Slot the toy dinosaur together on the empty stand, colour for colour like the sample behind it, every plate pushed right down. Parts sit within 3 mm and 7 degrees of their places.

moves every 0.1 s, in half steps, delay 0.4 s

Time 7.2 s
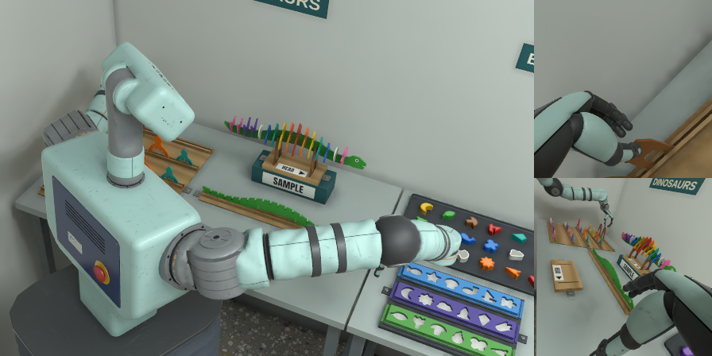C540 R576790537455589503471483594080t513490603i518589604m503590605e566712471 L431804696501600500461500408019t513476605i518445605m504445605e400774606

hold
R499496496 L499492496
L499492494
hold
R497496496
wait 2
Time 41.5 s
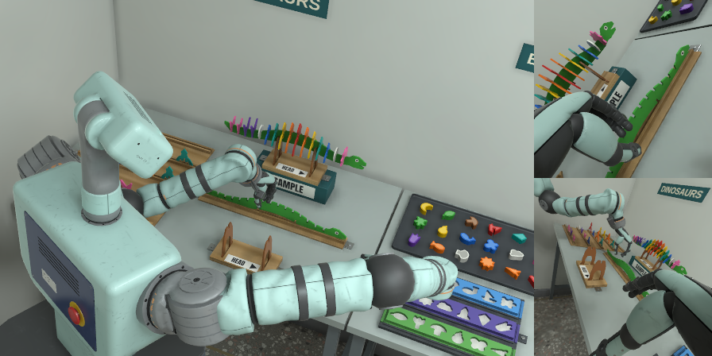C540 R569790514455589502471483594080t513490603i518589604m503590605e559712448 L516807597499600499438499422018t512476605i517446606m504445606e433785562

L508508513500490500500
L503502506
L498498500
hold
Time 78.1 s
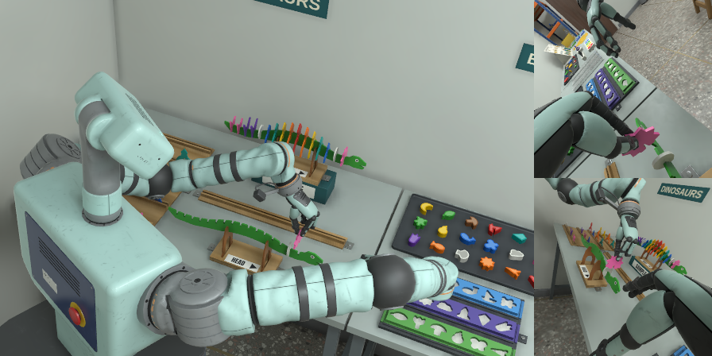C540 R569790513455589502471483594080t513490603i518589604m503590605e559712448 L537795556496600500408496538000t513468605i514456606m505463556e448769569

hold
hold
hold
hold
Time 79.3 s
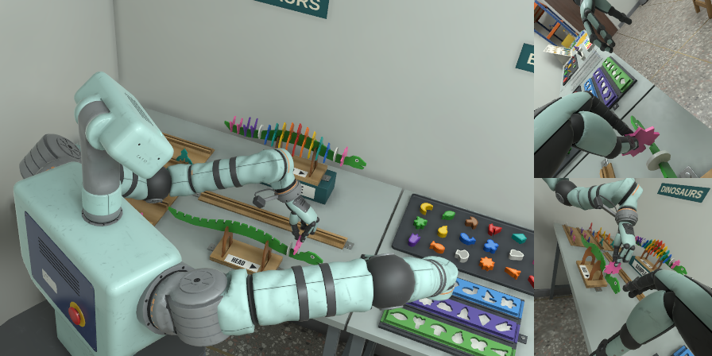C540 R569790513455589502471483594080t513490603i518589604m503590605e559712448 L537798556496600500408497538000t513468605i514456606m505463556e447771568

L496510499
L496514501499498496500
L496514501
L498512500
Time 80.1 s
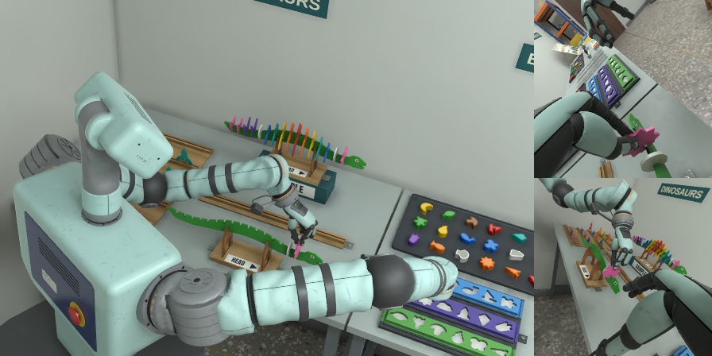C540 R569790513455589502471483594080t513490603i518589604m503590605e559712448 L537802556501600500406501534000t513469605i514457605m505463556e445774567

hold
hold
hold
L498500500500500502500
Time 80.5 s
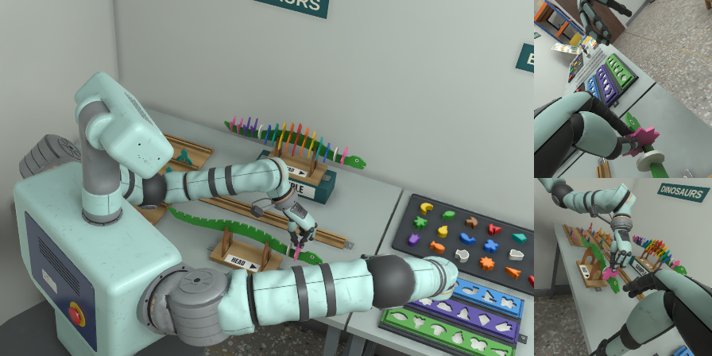C540 R569790513455589502471483594080t513490603i518589604m503590605e559712448 L537803556501600500406501534000t513469605i514457605m505463556e445775566

L500502502
L500502502500502502500
L498500500
hold
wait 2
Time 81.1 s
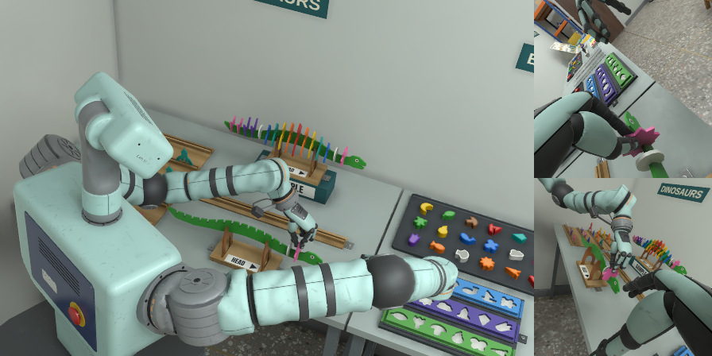C540 R569790513455589502471483594080t513490603i518589604m503590605e559712448 L538804556500600500406500534000t513469605i514457605m505463556e445775566

Lt500495499i500502499
L498498500t500501500i500499500
hold
Lt500501500i499498501
Lt500501500i499496501
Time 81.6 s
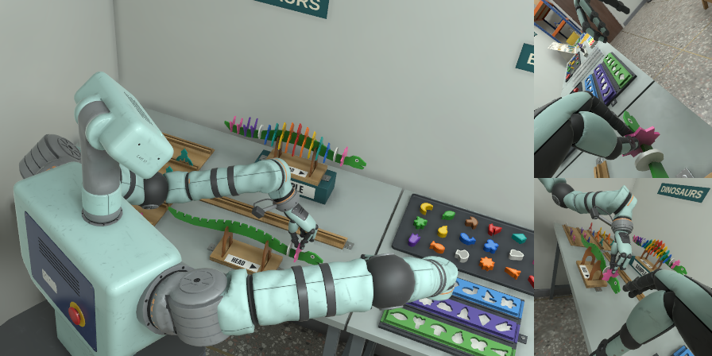C540 R569790513455589502471483594080t513490603i518589604m503590605e559712448 L538805556499600500406499535000t513469605i514457605m505463556e446774566

Lt500502500i499495501
Lt500504500i499493500m500501502
Lt500502499m500501504
Lt500499499i500496499m500500502
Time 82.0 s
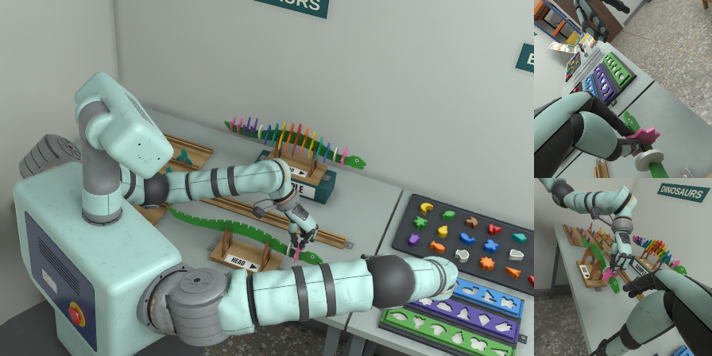C540 R569790513455589502471483594080t513490603i518589604m503590605e559712448 L538805556499600500406499535000t513471605i514456606m505463556e446774566

Lm500500502
L496488501m500500502
L496474501t500499500
L492462501500498500500m500500502
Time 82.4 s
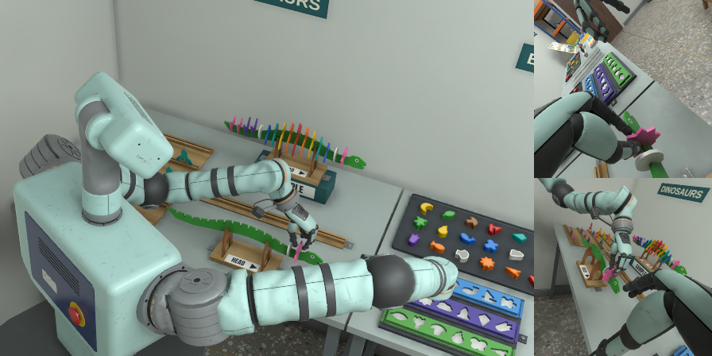C540 R569790513455589502471483594080t513490603i518589604m503590605e559712448 L538805556499600500406499535005t513474605i513450606m505463559e446774566

L487458506500494500500
L472464516500488500500t500503500i500498500m500500501
L453470528500480500500e464512517
L437478539500474500500t500502500
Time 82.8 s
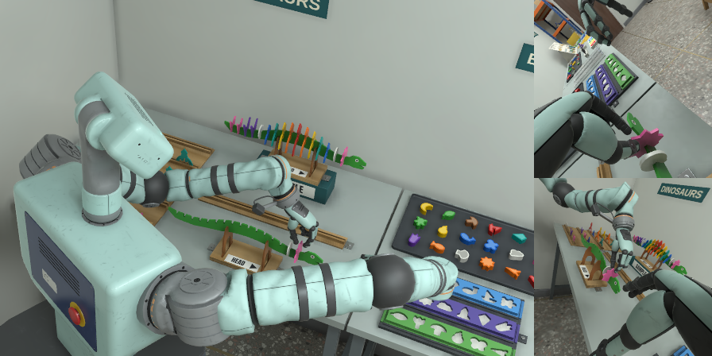C540 R569790513455589502471483594080t513490603i518589604m503590605e559712448 L538801556499600500406499535004t513472604i513449605m506463561e446774567

L423488547498468500500i499499500
L416496554498464500500
L415502556500462500500
L414506554500462500500
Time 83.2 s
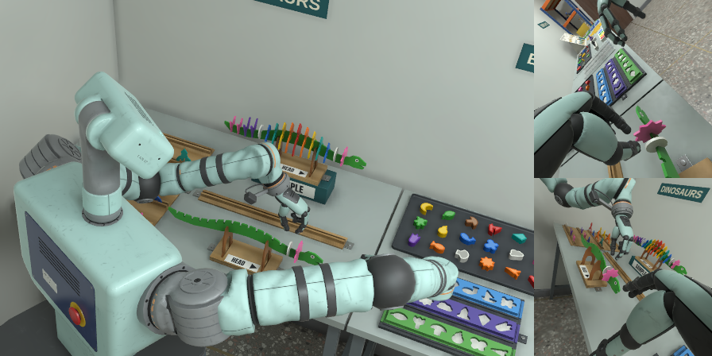C540 R569790513455589502471483594080t513490603i518589604m503590605e559712448 L528794562499600500402499520007t513474604i513447605m506463562e438775572

L416510552500462502500e424520502
L416512554500462502500e427518496
L414514554500462502500
L414516554500462502500
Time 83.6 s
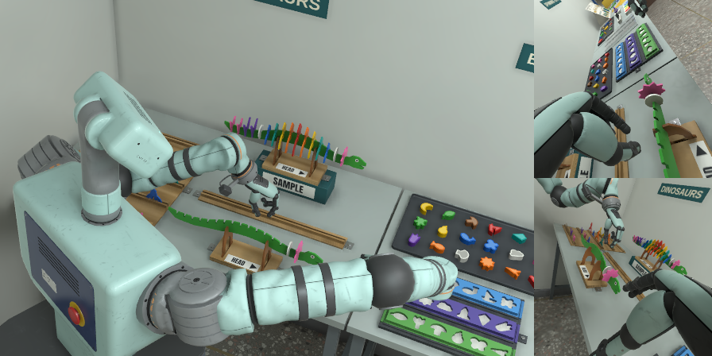C540 R569790514455589502471483594080t513490603i518589604m503590605e559712448 L512794573500600499400500496007t513474604i513447605m506463562e424779576

L414516554500462500500
L414518554500462500500
L416520554502462502500e435508478
L418520551502462502500e440508476
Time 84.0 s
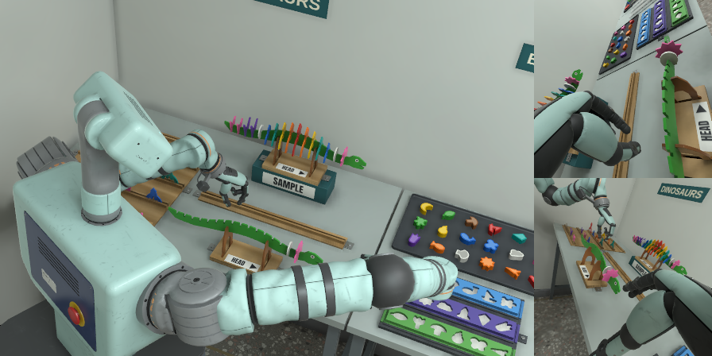C540 R569790513455589502471483594080t513490603i518589604m503590605e559712448 L494797584500600499406500467007t513474604i513447605m506463562e406782575

L416522552500462502500e440504476
L416522552500462500500
L416524554500462500500
L418524551502464502500
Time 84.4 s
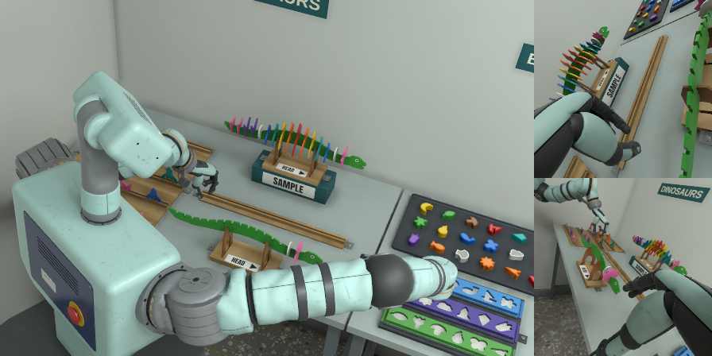C540 R569790514455589502471483594080t513490603i518589604m503590605e559712448 L473802598500600499422500438007t513474604i513447605m506463562e386784571

L423524547502466502500
L435524541500470500500
L446520533500476502500
L461516523502482502500
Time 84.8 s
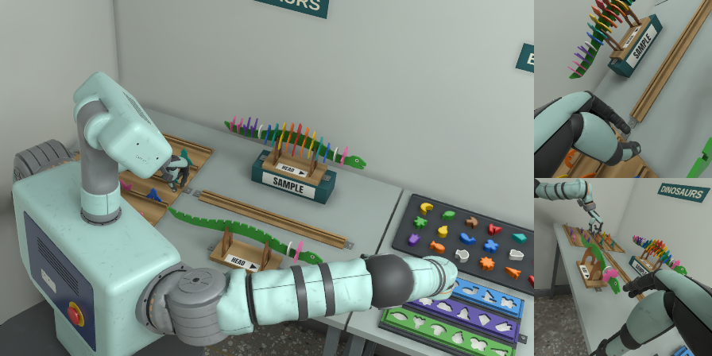C540 R569790514455589502471483594080t513490603i518589604m503590605e559712448 L457807608501600499440500420007t513474604i513447605m506463562e376784566

L474512514502488500500
L485506508500494500500
hold
L500498498
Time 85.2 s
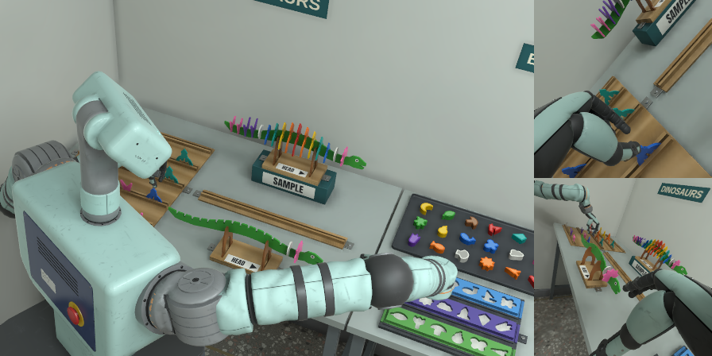C540 R569790514455589502471483594080t513490603i518589604m503590605e559712448 L443813617500600499457500409007t513474604i513447605m506463562e369783562

hold
hold
hold
hold
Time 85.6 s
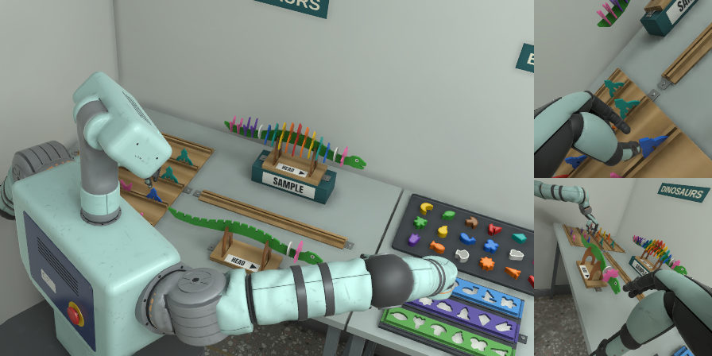C540 R569790514455589502471483594080t513490603i518589604m503590605e559712448 L441814619500600499461500408007t513474604i513447605m506463562e368784560

hold
L502498498
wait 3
L498502498
L496508497502498500500t500498500i500502500
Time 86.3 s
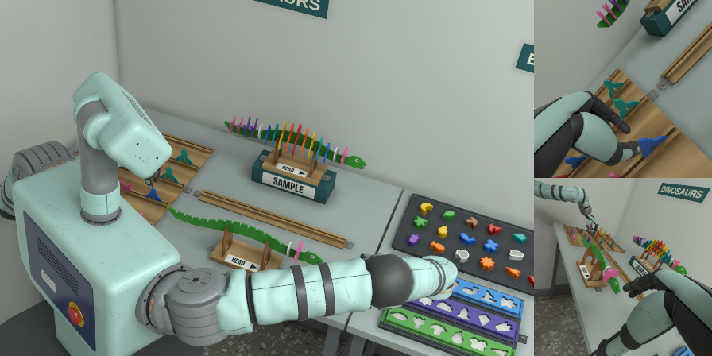C540 R569790514455589502471483594080t513490603i518589604m503590605e559712448 L441815619500600500461500408007t513474604i513447605m506463562e368784560

L496514497
L498520498t501495499i501505499m500500498
L498518498t500499500i500501500m500500501
L498514498t500497499i500503499m499500500
L500506498t500501501i500500501m500500501
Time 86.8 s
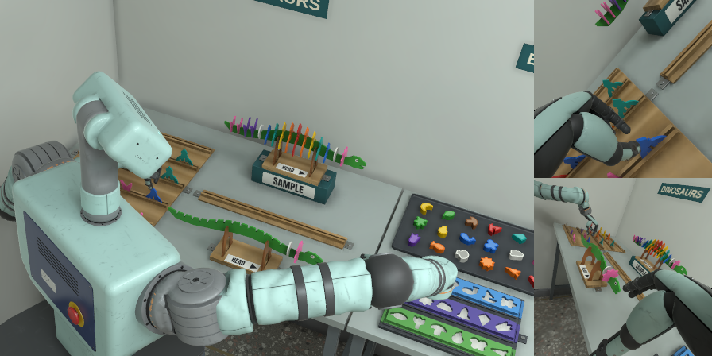C540 R569790514455589502471483594080t513490603i518589604m503590605e559712448 L441816618500600500462500408006t513474604i513447605m506463562e368784559

Lt500499500i500502500
Lt500497499i500504499m500500498
Lt500497500i500503500m500500501
Li500503501m500500501
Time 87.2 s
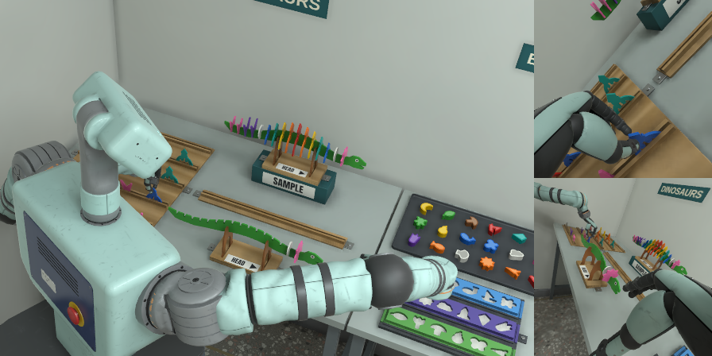C540 R569790514455589502471483594080t513490603i518589604m503590605e559712448 L441820618500600500462500408002t513471604i513450605m505463562e368785558

Li500502501
Lt500497501i501505500
Lt500498500i501503499
Lt500497499i501506498m500500499
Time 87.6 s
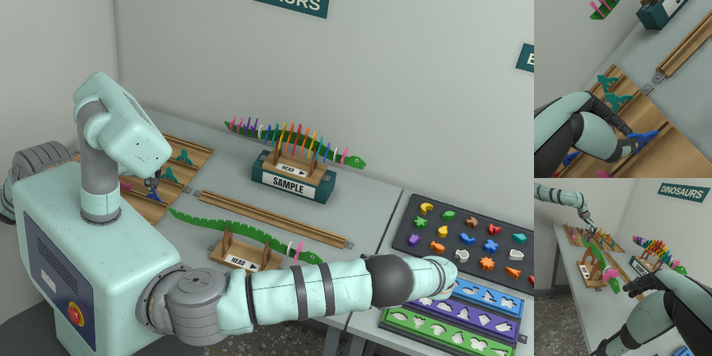C540 R569790514455589502471483594080t513490603i518589604m503590605e559712448 L441820618500600500462500408000t513469604i514453605m505463561e368785558

Lt500495498i501507498m500500497
Lt500494498i501508498
Lm500500497
Lm500500497
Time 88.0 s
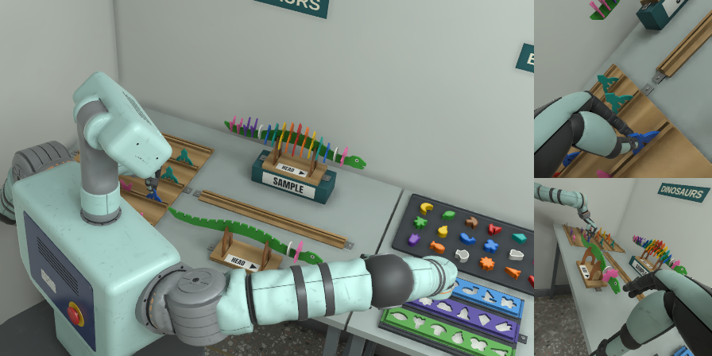C540 R569790514455589502471483594080t513490603i518589604m503590605e559712448 L441820618500600500462500408000t513468605i514454606m505463563e368785558

hold
L498496498i501506498m500500497
L498484498
L500470498
L507460493500504500500
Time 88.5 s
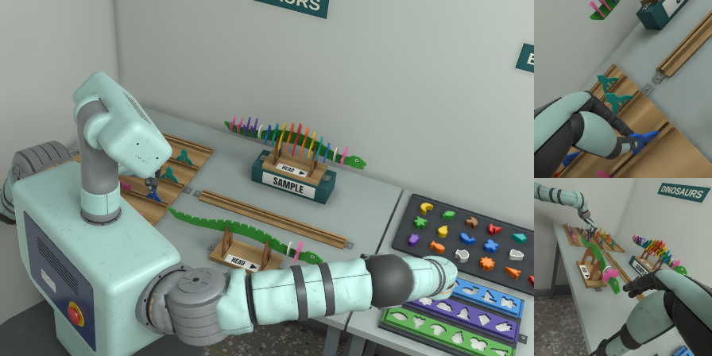C540 R569790514455589502471483594080t513490603i518589604m503590605e559712448 L441820618500600500462500408000t513468604i514456606m505463558e368785558

L516460486500510500500
L533456475500518500500
L548454467498526500500
L557454460498530500500t502493498i500504499
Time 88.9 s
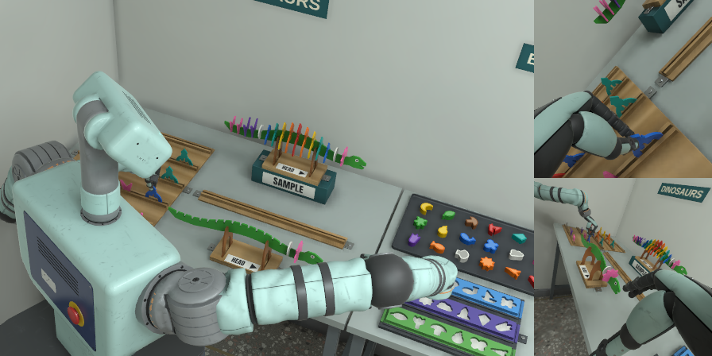C540 R569790514455589502471483594080t513490603i518589604m503590605e559712448 L441816618500600500462500408000t513469605i514457605m505463556e368785559

L565454455500534500500
L566456453500536500500
L566460453500536500500
L566464453498536500500
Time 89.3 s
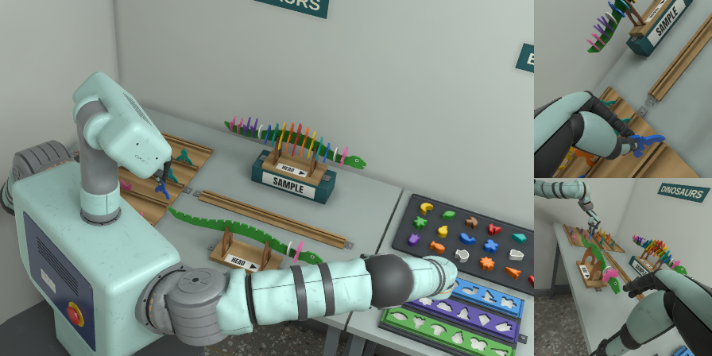C540 R569790514455589502471483594080t513490603i518589604m503590605e559712448 L450807612500600500447500415000t512469605i514457605m505463556e371783563

L566466453498538500500
L567468455498538500500
L569470455498536500500e564494524
L568472453500536500500e567496517
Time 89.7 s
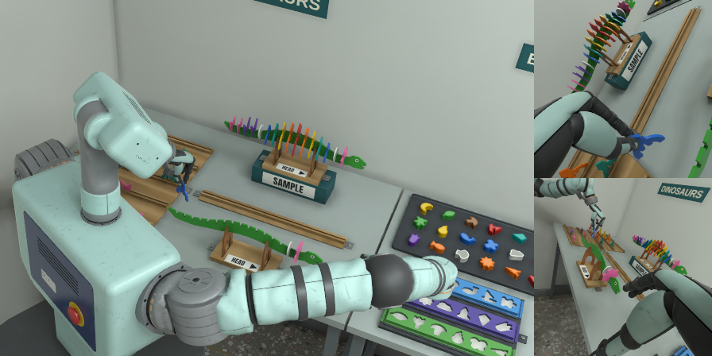C540 R569790514455589502471483594080t513490603i518589604m503590605e559712448 L465798602499600501427500432000t513469605i514456606m505463556e379781570

L566472453500536498500e567492517
L564476453498536500500e567492515
L566478453498536500500e570490511
L567480455500536498500e571488505
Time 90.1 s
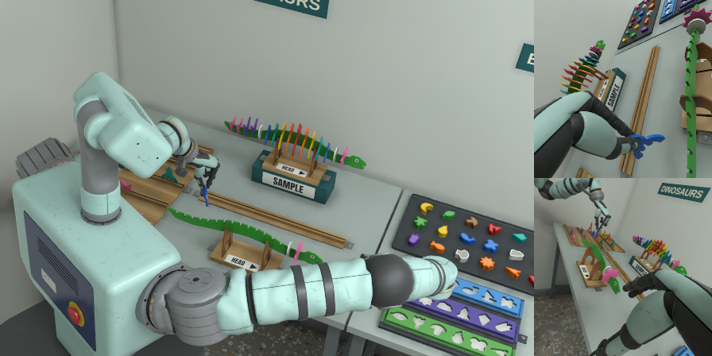C540 R569790514455589502471483594080t513490603i518589604m503590605e559712448 L482792591498600500409498459000t513469605i514456606m505463556e395779578

L566482453500536498500e571490501
L566486453500536500500e572490496
L564490453500536500500e572488492
L564494453498536500500e571488487
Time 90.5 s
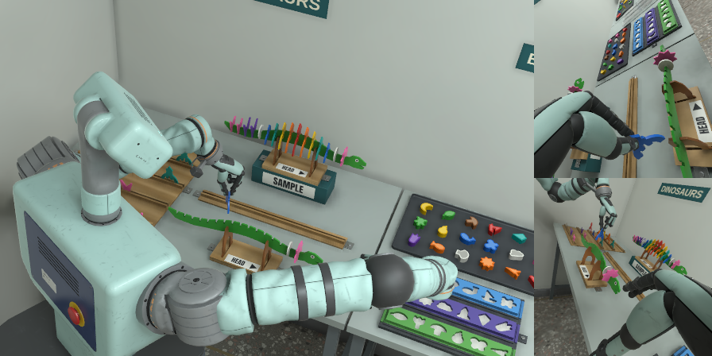C540 R569790514455589502471483594080t513490603i518589604m503590605e559712448 L495788582497600500402498482000t513469605i514456606m505463556e406777581

L565502455498536500500
L561512458500532498500
L553522461500528498500
L538532471500522500500
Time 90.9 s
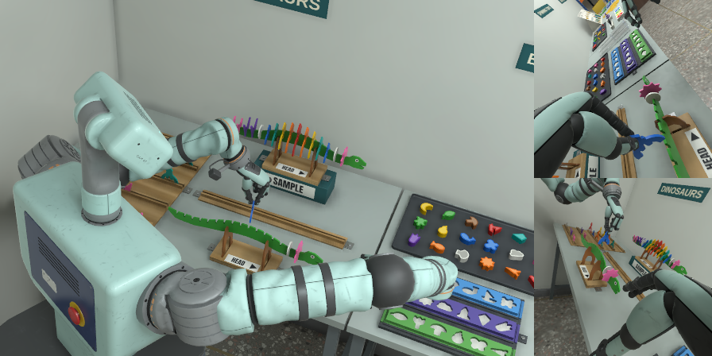C540 R569790514455589502471483594080t513490603i518589604m503590605e559712448 L511786572497600501401497510000t513469605i514456606m505463556e422774580

L524536483500514498500
L511530490500508498500
L501522496
L496512501
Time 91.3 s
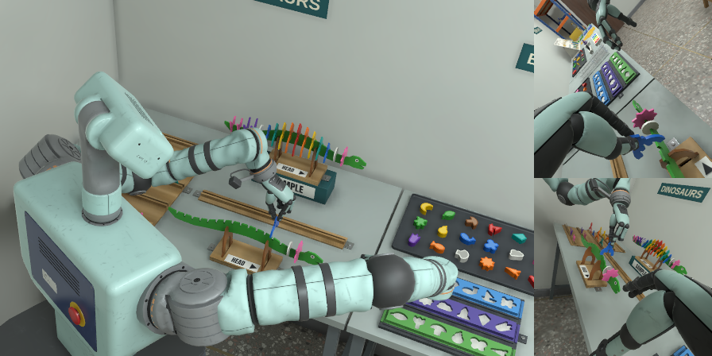C540 R569790513455589502471483594080t513490603i518589604m503590605e559712448 L524790563497600501406496534000t513469605i514456606m505463556e436773576

hold
hold
hold
hold
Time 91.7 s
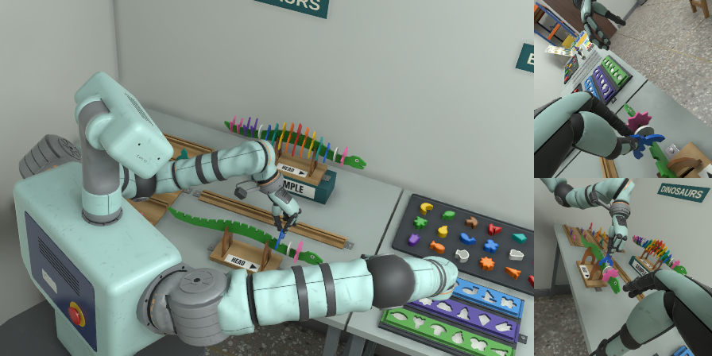C540 R569790513455589502471483594080t513490603i518589604m503590605e559712448 L527797561497600501408497539000t513469605i514456606m505463556e438774572

hold
hold
L496496501
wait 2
L496500503495492495500
L496504503490486489500
L496508501493490491500
L498514498
L498516498500500500500e500510488
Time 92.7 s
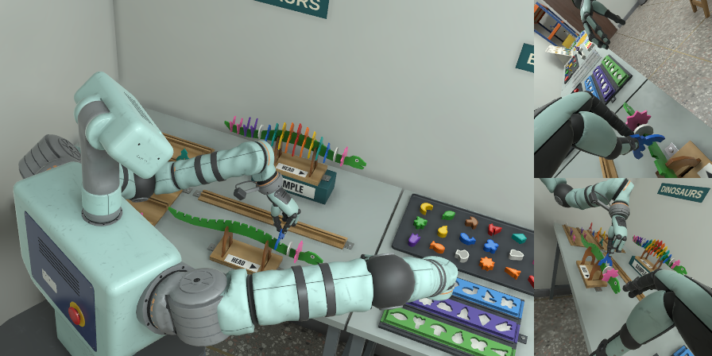C540 R569790513455589502471483594080t513490603i518589604m503590605e559712448 L527797561497600501408497539000t513469605i514456606m505463556e438775572

L498512500
L498506500
L498502498
L498500498
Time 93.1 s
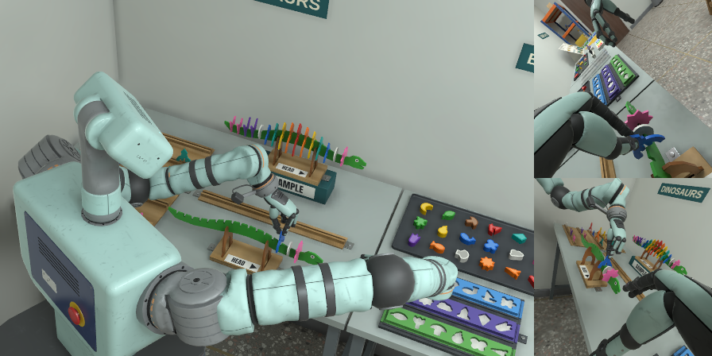C540 R569790513455589502471483594080t513490603i518589604m503590605e559712448 L527799561503600496405504532000t513469605i514456606m505463556e435778570

hold
hold
hold
hold
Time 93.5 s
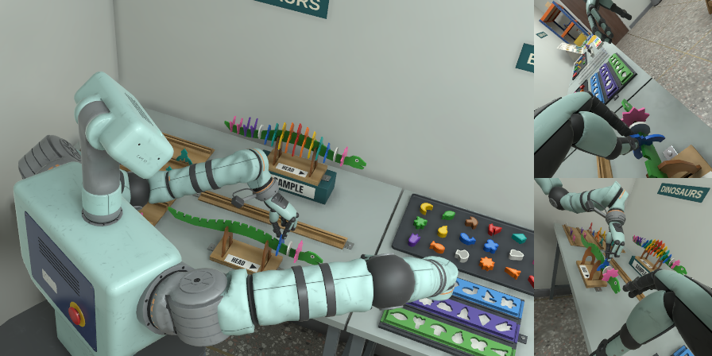C540 R569790513455589502471483594080t513490603i518589604m503590605e559712448 L527802561502600496405503532000t513469605i514456606m505463556e435780569

L498500500
L496504501
L496504501
hold
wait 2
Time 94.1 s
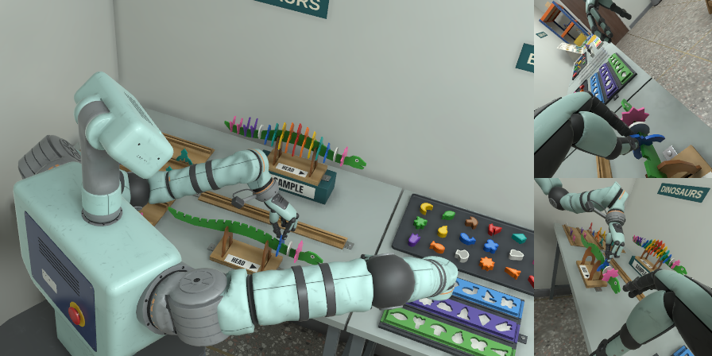C540 R569790513455589502471483594080t513490603i518589604m503590605e559712448 L527802561502600496405503532000t513469605i514456606m505463556e434780569

hold
Lt501497499i500502499
Lt500501500i500499500
hold
Lt500502500i500499500
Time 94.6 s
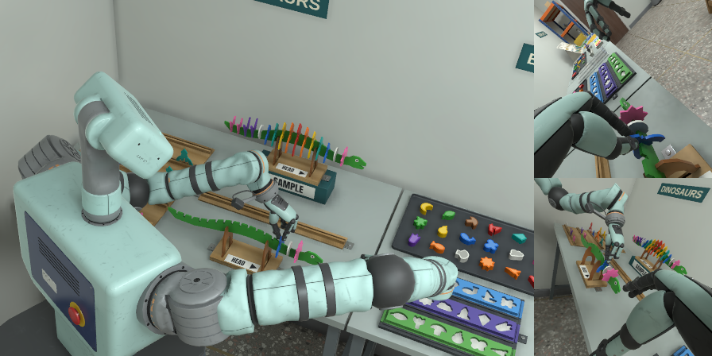C540 R569790513455589502471483594080t513490603i518589604m503590605e559712448 L527803561502600496405503532000t513469605i514456606m505463556e434780569

Lt500502500i500498500
Lt500503500i499497500
Lt500504500i499494500m500500502
Lt500502500m500500504
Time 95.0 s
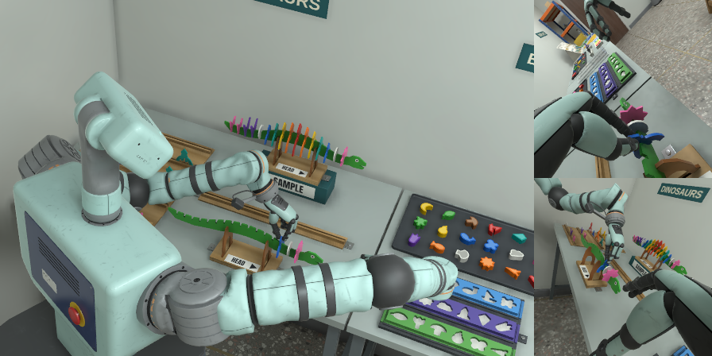C540 R569790513455589502471483594080t513490603i518589604m503590605e559712448 L527803561502600496405503532000t513470605i514455606m505463556e434780569

Lt500499500m500500504
Li500499500m500500504
L498490500m500500502
L498476500m500500502
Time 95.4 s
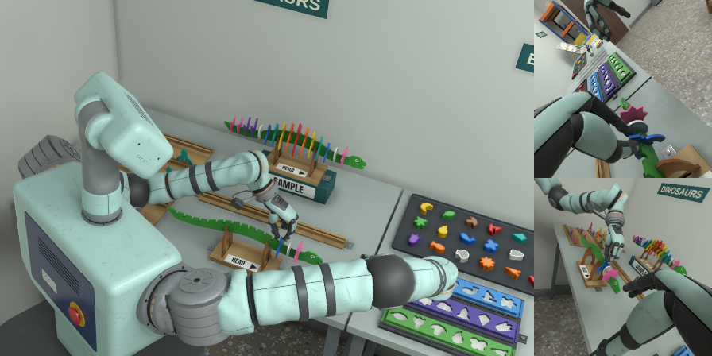C540 R569790513455589502471483594080t513490603i518589604m503590605e559712448 L527803561502600496405503532004t512473605i513451606m506463557e434780569

L494470503498498500500
L489474510498494500500
L481480525500488500500
L469488540500482500500
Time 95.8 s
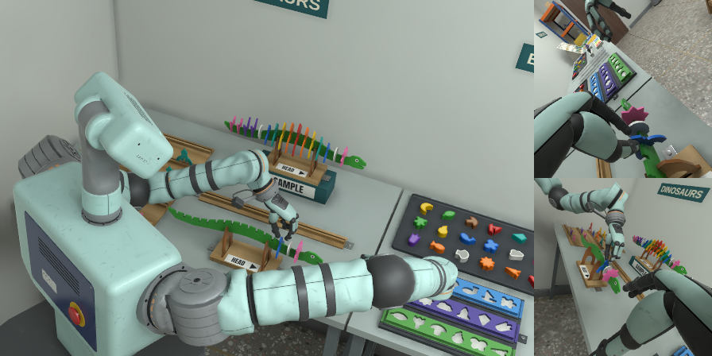C540 R569790513455589502471483594080t513490603i518589604m503590605e559712448 L527801561502600497405503532003t512472605i513449606m506463561e435779569

L457494558500476500500t500503500i499498500
L445498574500468502500e451508515
L440500581500464502500i500498500
L438504583502464502500
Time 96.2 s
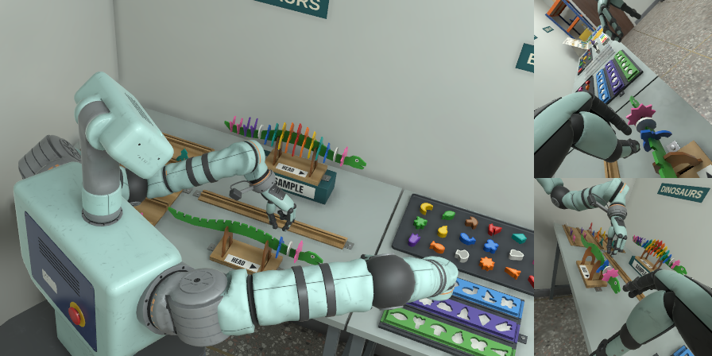C540 R569790513455589502471483594080t513490603i518589604m503590605e559712448 L523797567502600496403503524003t512472605i513449606m506463562e431778572

L439506585502464502500
L441508585500462500500
L441508585500462500500e456504504
L439508585500464502500e462502501
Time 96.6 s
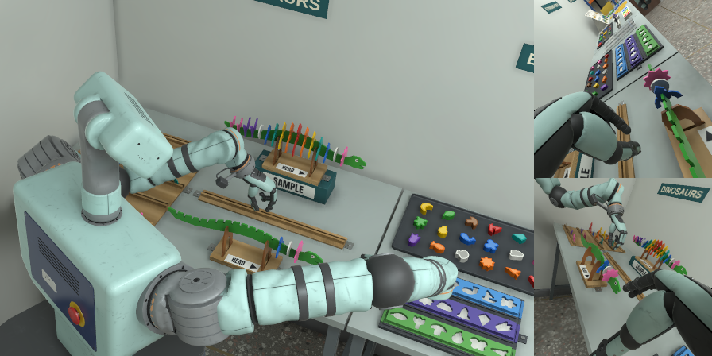C540 R569790514455589502471483594080t513490603i518589604m503590605e559712448 L512797582503600497400503501007t512474605i513447606m506463562e422780575

L439510585502464502500
L441510585502462502500
L440512583500462502500
L438512583500462502500
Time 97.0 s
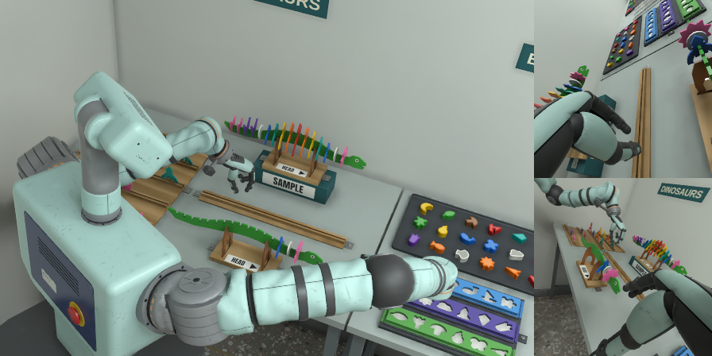C540 R569790514455589502471483594080t513490603i518589604m503590605e559712448 L499800601503600497404502473007t512475605i513447606m506463562e410780577

L441512585502462502500
L441512585502462502500
L440512583502462502500
L440514583502464502500
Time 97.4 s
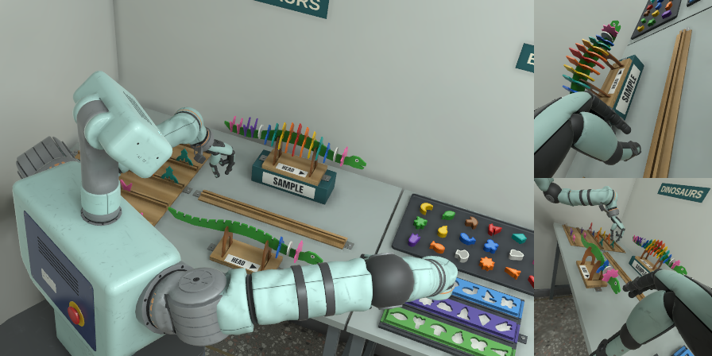C540 R569790514455589502471483594080t513490603i518589604m503590605e559712448 L486803620502600498416501446007t512475605i513447606m506463562e402780578

L442514580500464502500
L447514574500466502500
L454514565502472502500
L464510551502478502500
